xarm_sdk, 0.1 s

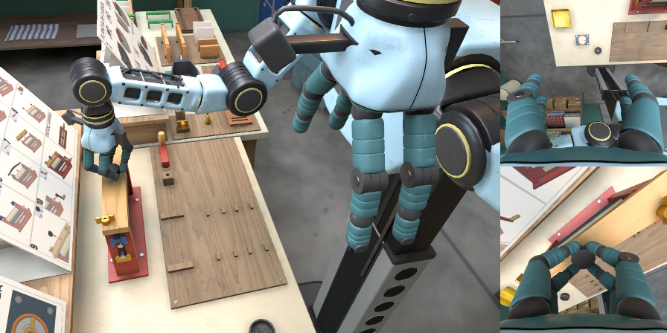R 539 -162 1023, 0 0 -100, -56 -83 0, 8, tips 19 -12 129, 19 12 130, -19 13 130, -19 -13 130. L 273 282 1418, 0 0 -100, 0 -100 0, 112, tips 19 66 131, 19 -66 131, -19 -66 131, -19 66 131. Base. Camera 418 487 1636, -21 -69 -69, -97 22 7
right.set_servo_cartesian([538.7, -161.6, 1022.7, 180.0, -0.2, -34.0])
right.set_gripper_position(60)
right.move_thumb(19.3, -12.3, 129.2)
right.move_index(18.6, 11.7, 129.8)
right.move_middle(-18.6, 12.6, 129.9)
right.move_ring(-18.6, -13.0, 129.9)
left.set_servo_cartesian([272.6, 281.6, 1417.8, 180.0, 0.1, 0.1])
left.set_gripper_position(850)
left.move_thumb(18.6, 66.1, 131.0)
left.move_index(18.6, -66.1, 131.0)
left.move_middle(-18.6, -66.1, 131.0)
left.move_ring(-18.6, 66.1, 131.0)
base.move(0.0, 0.0, 0.0)

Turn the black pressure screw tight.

right.set_servo_cartesian([538.7, -160.2, 1024.1, 179.9, -0.2, -50.8])
right.set_gripper_position(0)
right.move_thumb(18.4, -3.8, 125.6)
right.move_index(18.6, -4.0, 122.2)
right.move_middle(-18.6, -3.2, 122.2)
right.move_ring(-18.6, 2.6, 123.1)
left.set_servo_cartesian([271.9, 281.5, 1418.0, 179.9, 0.1, 0.1])
